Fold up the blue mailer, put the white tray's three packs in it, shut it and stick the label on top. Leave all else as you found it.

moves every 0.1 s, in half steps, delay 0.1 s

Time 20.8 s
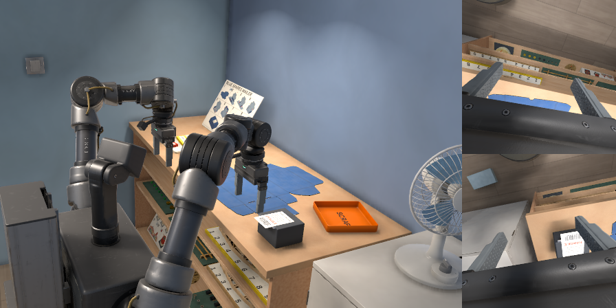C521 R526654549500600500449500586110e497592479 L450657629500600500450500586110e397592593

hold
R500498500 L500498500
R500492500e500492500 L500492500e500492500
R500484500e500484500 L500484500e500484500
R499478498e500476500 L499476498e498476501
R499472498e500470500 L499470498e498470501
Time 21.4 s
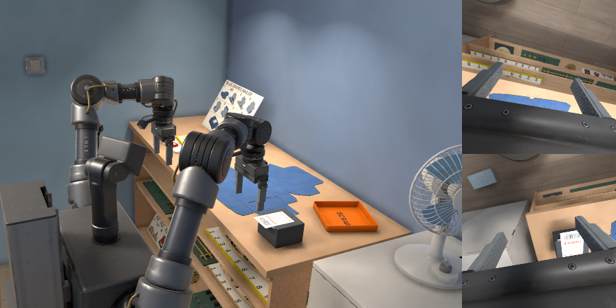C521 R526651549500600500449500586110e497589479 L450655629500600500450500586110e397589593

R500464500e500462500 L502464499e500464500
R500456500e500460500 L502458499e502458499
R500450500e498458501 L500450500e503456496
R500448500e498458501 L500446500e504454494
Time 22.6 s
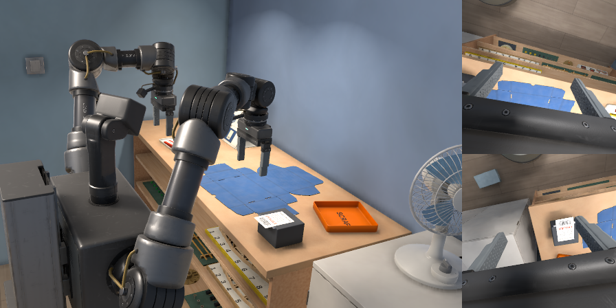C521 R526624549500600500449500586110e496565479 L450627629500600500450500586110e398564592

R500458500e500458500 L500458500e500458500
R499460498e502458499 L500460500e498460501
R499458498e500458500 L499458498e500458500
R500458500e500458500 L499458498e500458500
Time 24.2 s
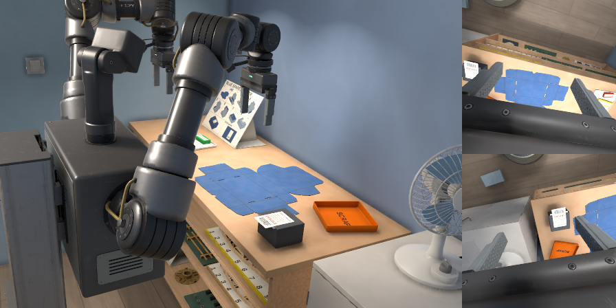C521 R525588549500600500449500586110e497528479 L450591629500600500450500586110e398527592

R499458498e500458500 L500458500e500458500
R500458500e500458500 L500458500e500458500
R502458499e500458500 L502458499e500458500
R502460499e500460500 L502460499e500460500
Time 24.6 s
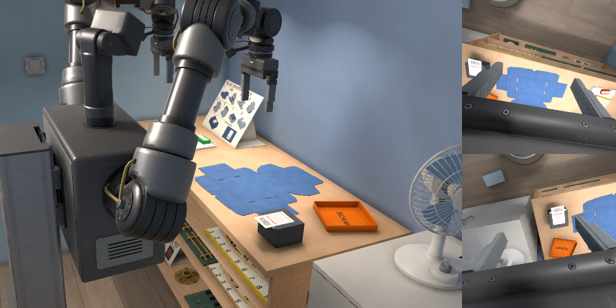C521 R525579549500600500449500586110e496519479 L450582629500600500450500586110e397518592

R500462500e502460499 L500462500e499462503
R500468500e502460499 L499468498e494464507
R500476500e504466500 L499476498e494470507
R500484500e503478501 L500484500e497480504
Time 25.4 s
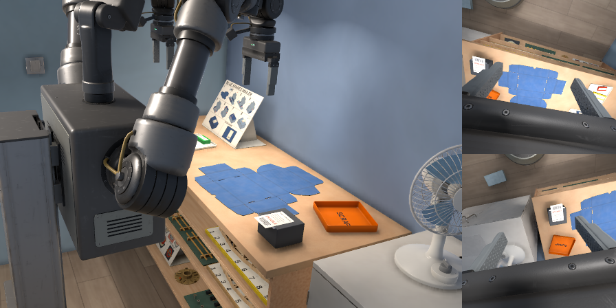C521 R525569549500600500449500586110e497507479 L450572629500600500450500586110e397507593

hold
hold
E489509
E464530
E432557
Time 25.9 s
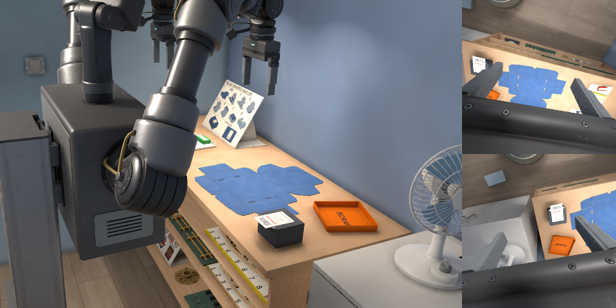C521 R525569549500600500449500586110e497507479 L450572629500600500450500586110e397507593

E408577
E403581
L500500500 E419567
E451541
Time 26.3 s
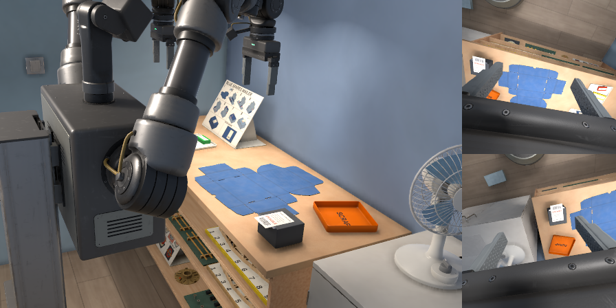C521 R525569549500600500449500586110e497507479 L450572629500600500450500586110e397507593

hold
hold
hold
hold
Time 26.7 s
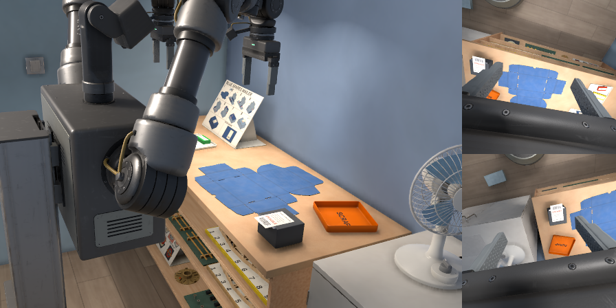C521 R525569549500600500449500586110e497507479 L450572629500600500450500586110e397507593

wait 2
B500500501
B500500506
B500500514
B500500524
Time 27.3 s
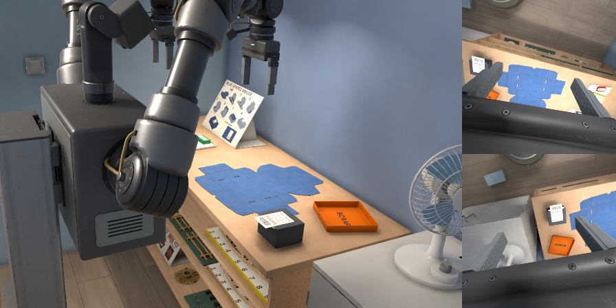C521 R525569550500600500448500586110e497507479 L448572629500600500449500586110e396507593

B500500533
R496498502 L494500501 B500500542
B500500549
R497500500 B500500556
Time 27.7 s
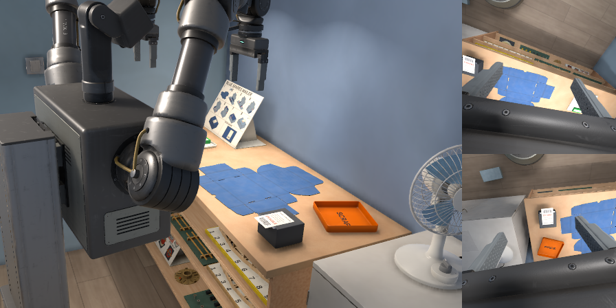C521 R516569561500600500439500580110e497507486 L431572630500600500439500580110e385507589

B500500562
L499498499 B500500567
B500500572
R497498500 B500500576
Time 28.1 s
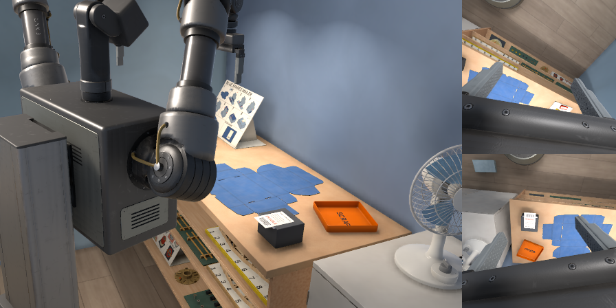C521 R498569576500600500425500566110e494507498 L401572628500600500425500566110e365507579

L497500499 B500500578
B500500580
B500500581
B500500580
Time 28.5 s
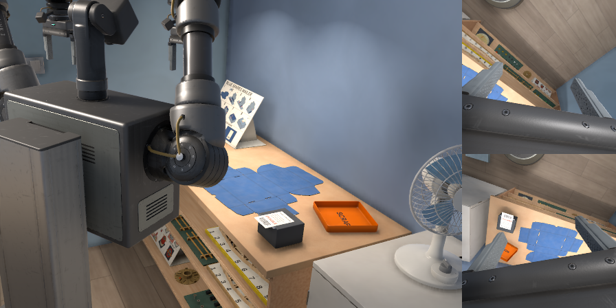C521 R469569591500600500410500544110e484507517 L361572615500600500410500544110e337507556

R502500499 B500500580
B500500576
B500500574
B500500568
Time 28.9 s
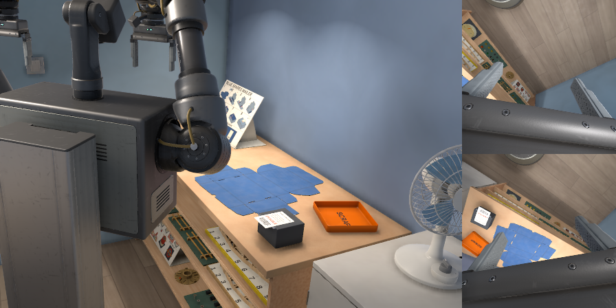C521 R444569598500600500403500524110e476508527 L334572598500600500403500524110e325507538

B500500563
L504498500 B500500556
B500500550
R504500500 B500500542
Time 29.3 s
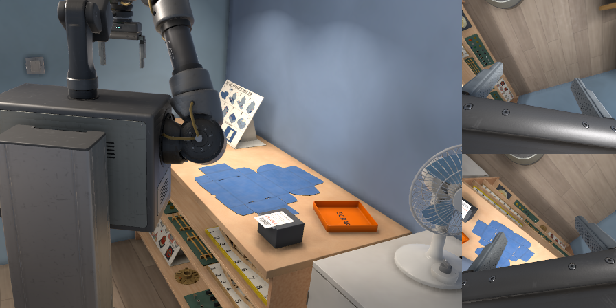C521 R421569598500600500400500505110e466508535 L313572579500600500400500506110e315507517

B500500534
B500500525
R504500500 L504500502 B500500516
B500500508
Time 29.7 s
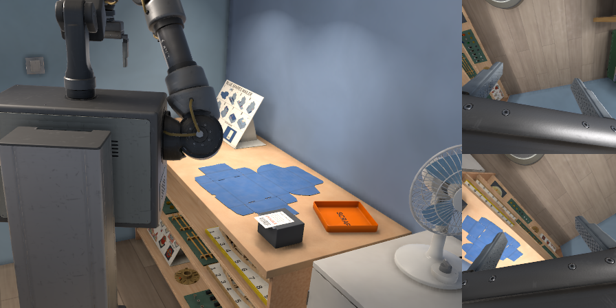C521 R410569597500600500400500496110e459507539 L304572567500600500400500496110e311507504

B503500502
B510500499
L501500504 B518500499
R501502508 B526500500
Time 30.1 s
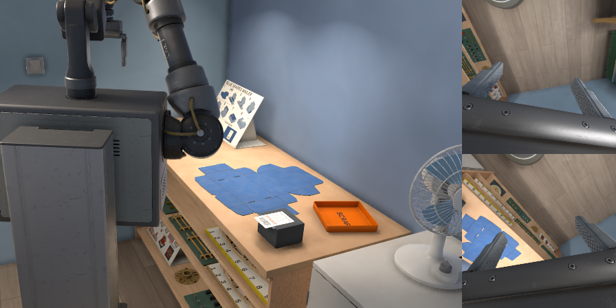C521 R409568599500600500400500495110e459507541 L304572568500600501400500495110e311507505

B533500500
B541500500
B547500500
B552500500
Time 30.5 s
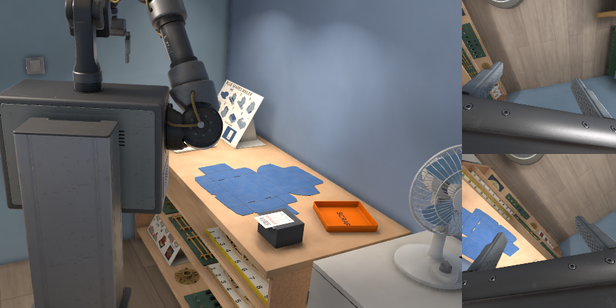C521 R409568615500600500400500495110e458507555 L303572585500600500400500495110e310507519

B558500500
B562500500
B566500500
B568500500
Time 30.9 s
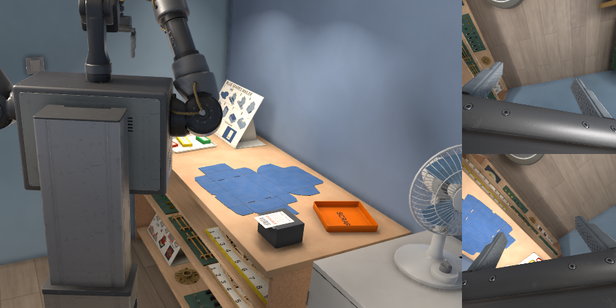C521 R407568641500600500400500495110e457507580 L302572611500600500400500495110e309507544

B569500500
B569500500
B569500500
B569500500
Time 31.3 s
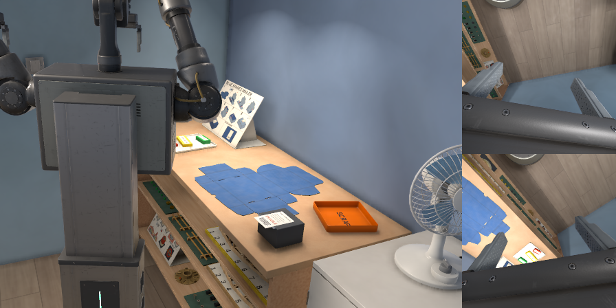C521 R406568676500600500400500495110e455507618 L300572646500600500400500495110e307507582

B566500500
B563500500
B559500500
B554500500
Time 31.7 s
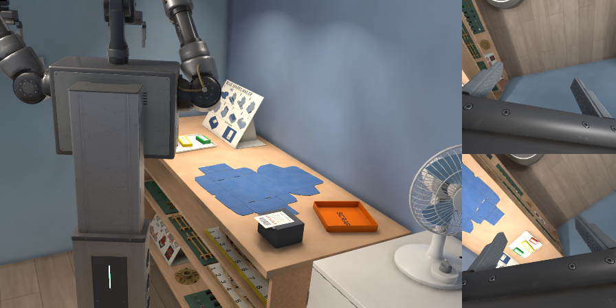C521 R404569704500600500400500495110e454507646 L298572674500600500400500495110e306507610

B549500500
B542500500
B535500500
B528500500
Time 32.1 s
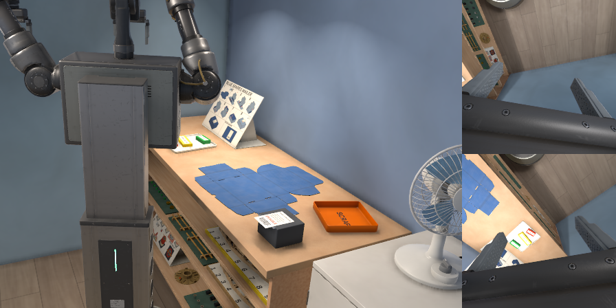C521 R403569722500600500400500495110e453507661 L298572691500600500400500495110e305507625

B521500500
B512500500
hold
B500500495
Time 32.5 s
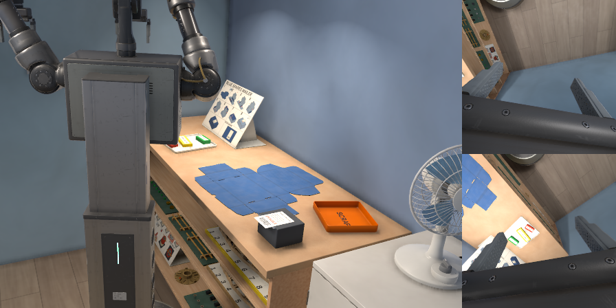C521 R403569730500600500400500495110e452507671 L297572699500600500400500495110e304507635

B500500486
B500500475
B500500466
L505500509 B500500458
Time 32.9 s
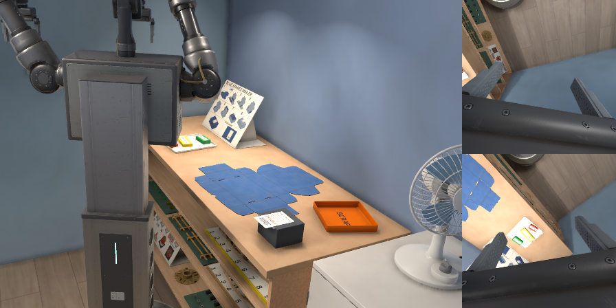C521 R411568729500600500400500502110e456507668 L303572706500600500400500502110e306507643

R506500502 B500500451
L504498498 B500500444
B500500437
B500500431
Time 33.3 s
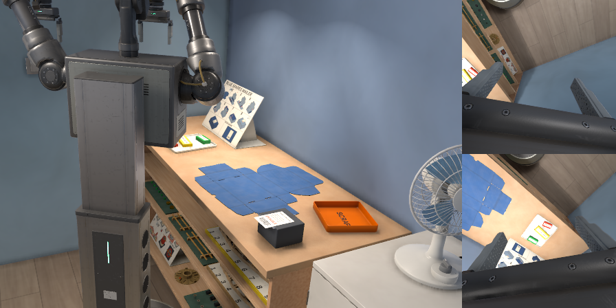C521 R429568730500600500401500516110e463507664 L319572723500600500401500516110e311507656

L502500502 B500500427
B500500423
B500500421
R503500497 B500500421
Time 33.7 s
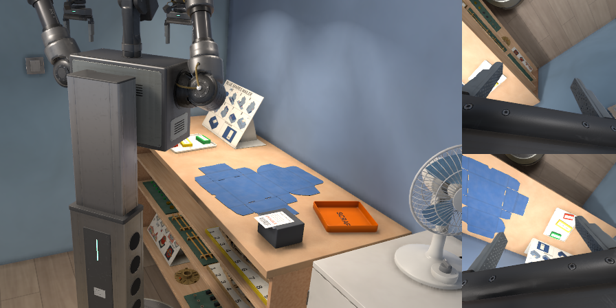C521 R456569725500600500408500538110e475507653 L347572743500600500408500538110e325507680

B500500419
L501498497 B500500420
B500500423
R500500500 B500500427
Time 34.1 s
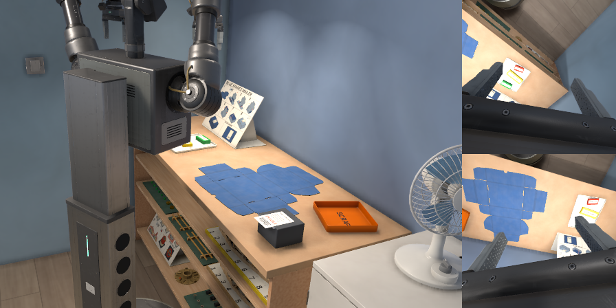C521 R483569713500600500420500559110e484507639 L382572757500600500420500559110e345507701

B500500431
B500500435
B500500442
B500500449
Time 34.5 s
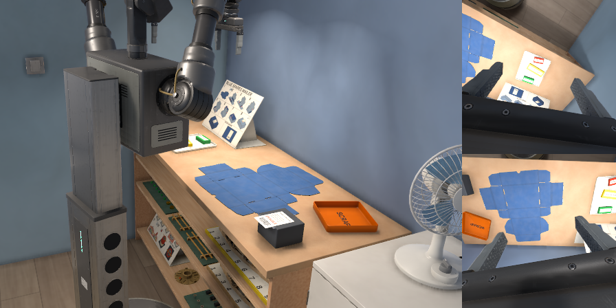C521 R503569698500600500433500575110e489507625 L414572762500600500434500575110e366507715

L497500500 B500500458
B500500466
R496498502 B500500475
L496500499 B500500484
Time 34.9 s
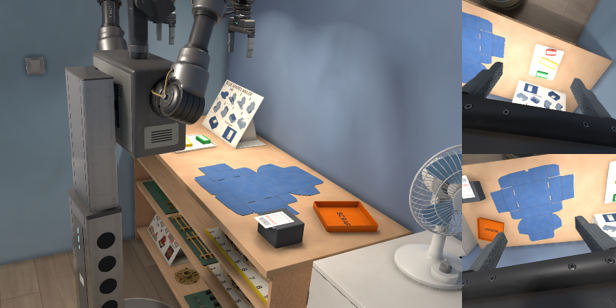C521 R514569687500600500443500582110e490507616 L432572762500600500443500582110e381507722

R496500502 L496500499 B500500493
hold
hold
hold
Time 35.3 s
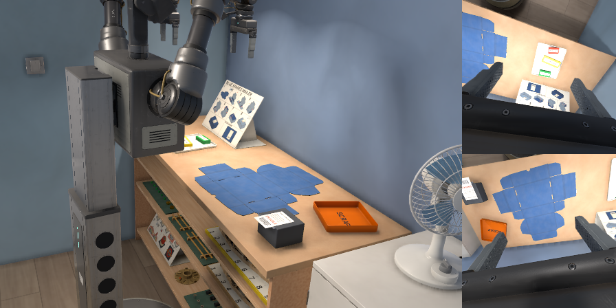C521 R515569686500600500445500583110e490507614 L435572761500600500445500583110e384507723

hold
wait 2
L494502501
L486504504500502497500
L477508510
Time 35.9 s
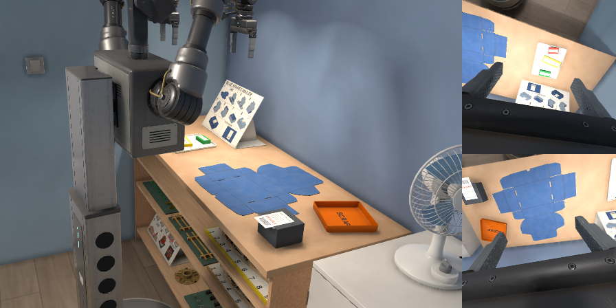C521 R515569686500600500445500583110e490507614 L435572762500600500445500583110e384507723

L466514514499504494500
L458520515498506493500
L453528514497508490500
L449536516497510490500
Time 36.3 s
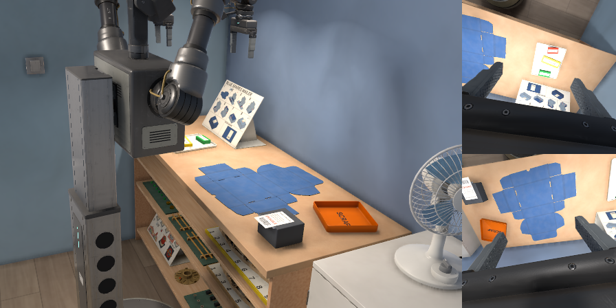C521 R515569686500600500445500583110e490507614 L428575764504600499448503585110e375511725

L448546514497512488500
L452556513497516488500
L455568508496520486500
L466578501495524483500
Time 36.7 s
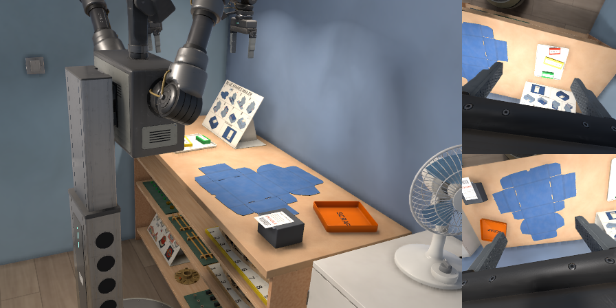C521 R515569686500600500445500583110e490507614 L416587768514599495459510590110e356525731

L481588495497528482500
L496594489498532480500
L513596480496538479500
L530592472496542479500e476604540
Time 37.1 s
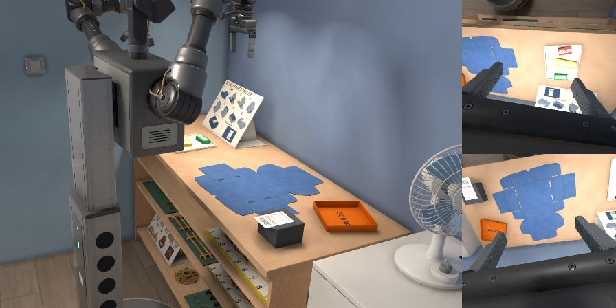C521 R515569686500600500445500583110e490507614 L412604767525596489478517596110e345542736

L543590462497546478500e489610542
L553582453497550478500e502606542
L562574445500556477500e518604545
L571566439503560477500e537594547
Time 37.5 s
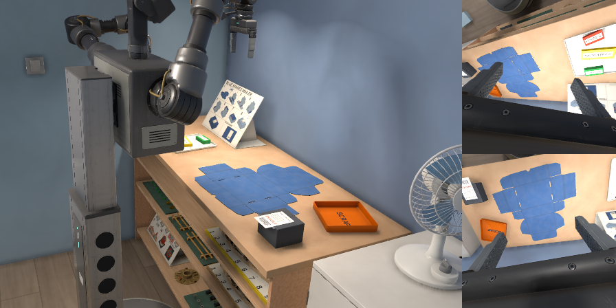C521 R515569686500600500445500583110e490507614 L421623759535590476515520597110e342565745

L581556434504562475500e552580547
L584544427507564475500
Re501500498 L584534424510566475500e576558546
L581526421514570476500e586546543
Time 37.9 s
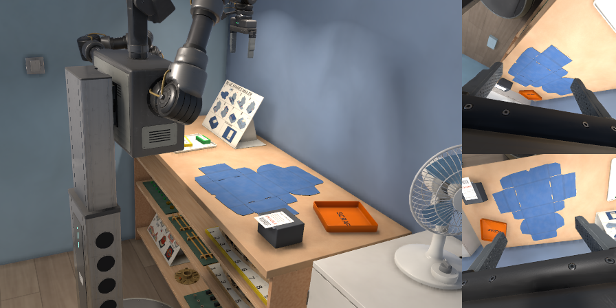C521 R515569686500600500445500583110e490507614 L438636745537585462561509579110e353583755

L577514423519570477500e596526540
L568508424520570478500e599508536
L557504428522570479500e600494531
L547500435523568480500e597480523
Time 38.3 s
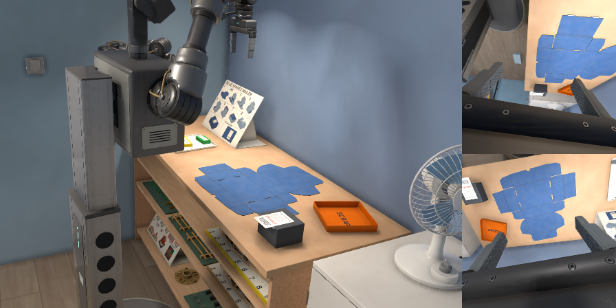C521 R515569686500600500445500583110e490507614 L456640726528585455594485530110e379589765

Re500500500 L538498443525566484500e597468516
L529498454527562486500e591460508
L522498463527560488500e584452503
L514496473526556490500e576446494
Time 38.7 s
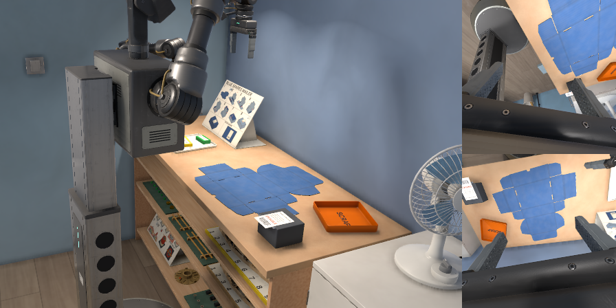C521 R515569686500600500445500583110e490507614 L463640716518590460595474484110e395583768

L508496481526550493500e566440491
L504494488525546494500e560442486
L502494494524542496500e550444486
L498494499522536497500e541446484
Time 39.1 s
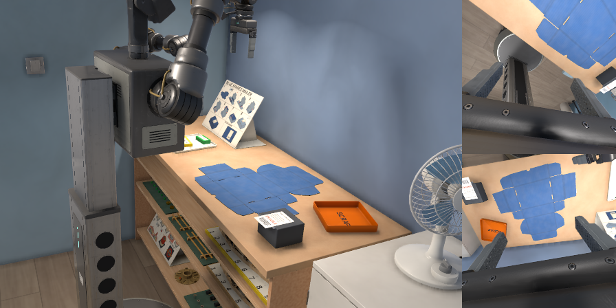C521 R515569686500600500445500583110e490507614 L465640711510596473579476443110e409571766

L498494503521530499500e537450483
L499494504517526501500e531458484
L498496506514522501500
L498496506510516500500e516474487
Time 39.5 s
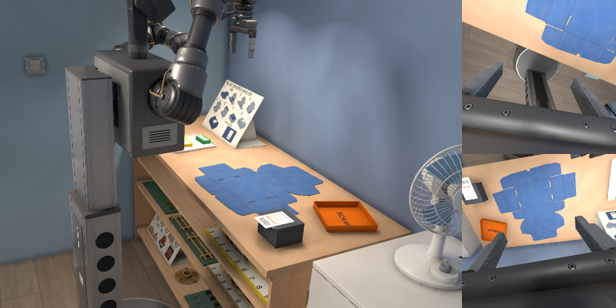C521 R515569686500600500445500583110e490507614 L465638711506599487562486423110e418560763

L499496504507510501500
L499498502506506499500
hold
hold
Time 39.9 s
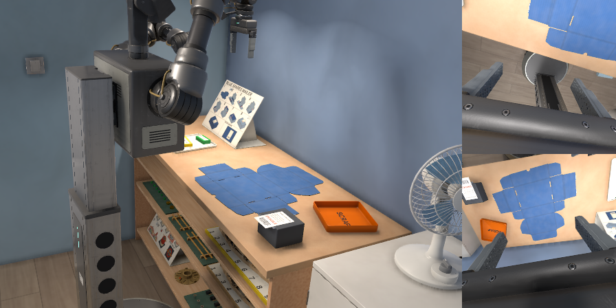C521 R515569686500600500445500583110e490507614 L464638712505600493555491417110e420556761

hold
R505538481499528502460 L504514498500500500460e508494496
R510574462499558502460 L511530496500500500460e519498495
R513590454499570502460 L515536494500500500460e524506496
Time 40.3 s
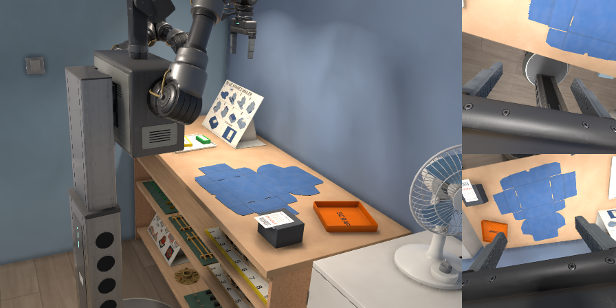C521 R515574684499600499457500590110e495507611 L465640712505600493555491417105e423556760

R516588454499570502500 L515534494500500500460
R512588456498568503460 L512534494500500500460
R510586459498568503460 L511536496500500500471
R510586459499568502500 L511536496
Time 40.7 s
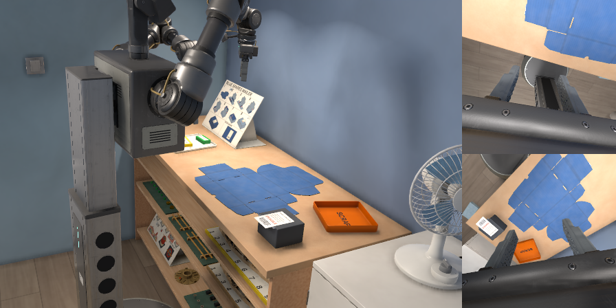C521 R518591675498600499502501600070e507509607 L468647711505600493555491417054e427559760

R511588458499568502500 L511536496
R512588456499570504500 L512534494
R513588454499570504500 L512534494
R512588456499568502500 L512534494
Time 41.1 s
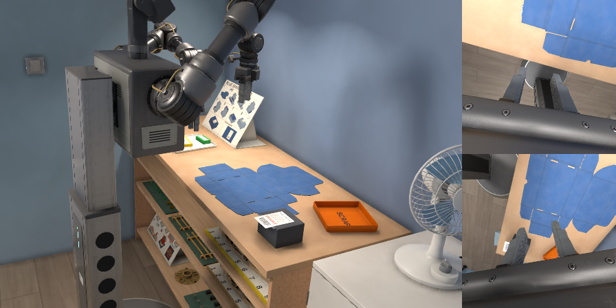C521 R520611666495600500552503585040e524517604 L470655710505600493555491417040e432565760

R511588458499570502500 L511536496
R510588459498570503500 L511536496
R511586458498568503500e550554492 L512536494
R512588456499570502500e547556492 L512536494
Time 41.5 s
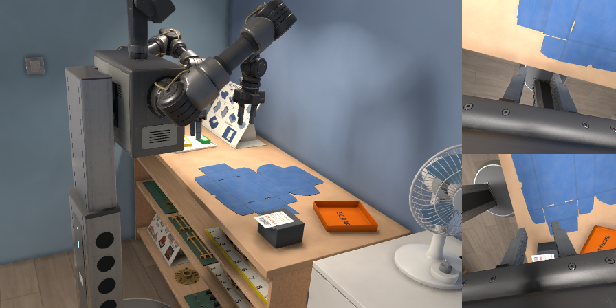C521 R523630657494600502587505548040e539529601 L473663709505600493555491417040e436571760

R512588456499570502500e547560489 L512534494
R511588458498570503500e547566489 L509534495
R512586459498568503500e543566488 L511534496
R512586459499568502500e548580482 L511534496
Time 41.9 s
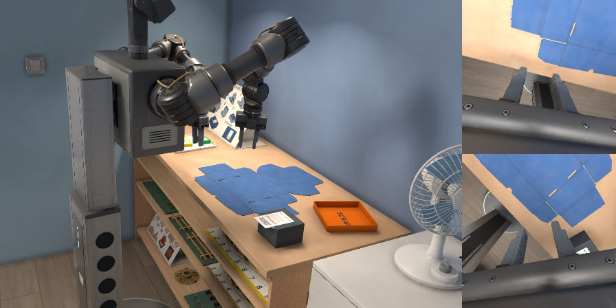C521 R525650647493600503600507498040e549542598 L475670708505600493555492417040e440577759

R511588458499568502500e550594473 L512536494
R512588456499570502500e547604466 L512536494
R514588457499568502500e540602463 L512534494
R514588457499568502500e530594465 L512534494
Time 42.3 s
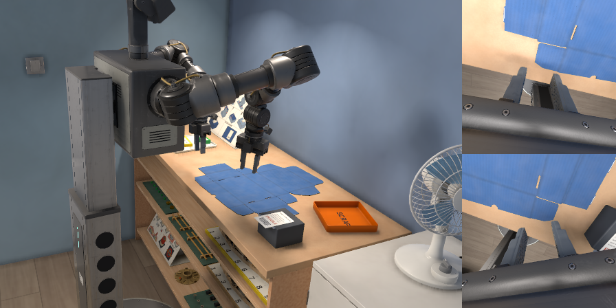C521 R529671637494600506581509443040e561568591 L478679707505600493555492417040e444585757

R510580462499564502500e524594460 L511532496
R504550475499540502500e515568468 L504520498e503522500
L501506498
R500500500
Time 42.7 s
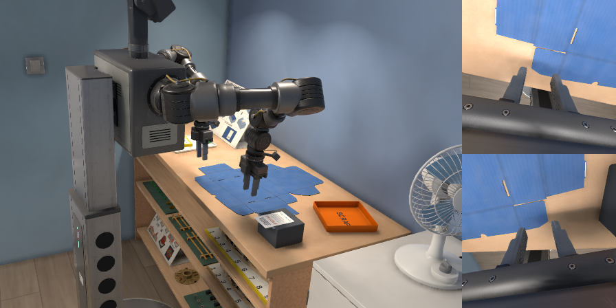C521 R530685630495600507555509417040e565581585 L480685706505600493555491417040e446589756

L499498502
hold
hold
R502526501 L501526498
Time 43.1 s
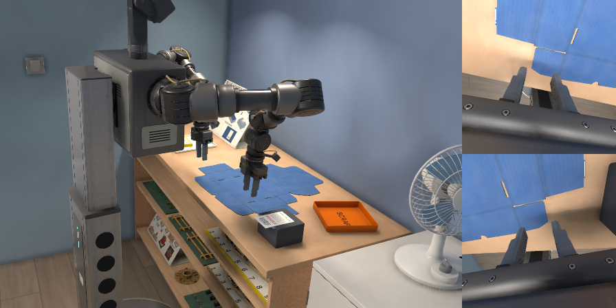C521 R530685630495600507555509417040e565581585 L480685706505600493555491417040e446589756

R502552501 L502552497
R499562502 L502564497
R500560503 L504562498
R500554503 L501556498500498500500
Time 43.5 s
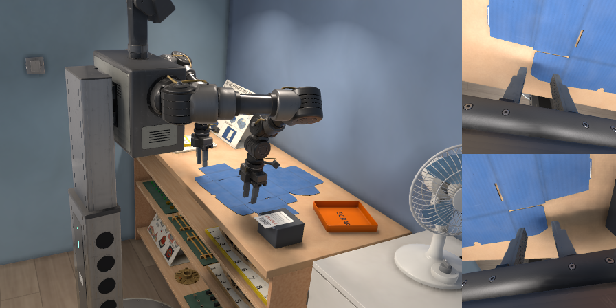C521 R531696631495600507555509417040e564592586 L481695706505600493555491417040e447599755

R498546503 L501546496
R496532502 L502530497
R498520503 L502520497
R499514504 L502514497
